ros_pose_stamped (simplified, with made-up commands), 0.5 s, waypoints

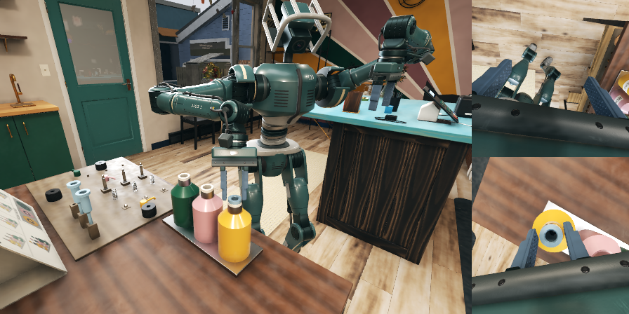R 502 -351 997, 38 -9 -92, -26 -97 -2, 39. L 401 142 1194, 0 0 -100, 47 -88 0, 110. Base. Camera 984 -482 1307, -89 25 -38, 26 97 2
right_pose: {position: {x: 0.5025, y: -0.3515, z: 0.9969}, orientation: {x: 0.971, y: -0.128, z: 0.199, w: 0.018}}
right_gripper: {position: 0.0390}
left_pose: {position: {x: 0.4006, y: 0.1422, z: 1.1942}, orientation: {x: -0.970, y: -0.241, z: 0.000, w: 0.001}}
left_gripper: {position: 0.1100}
base: {forward: 0.0000, left: 0.0000, turn_left: 0.000}

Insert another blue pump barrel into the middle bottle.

right_pose: {position: {x: 0.5035, y: -0.3503, z: 1.0113}, orientation: {x: 0.971, y: -0.140, z: 0.195, w: 0.024}}
right_gripper: {position: 0.0468}
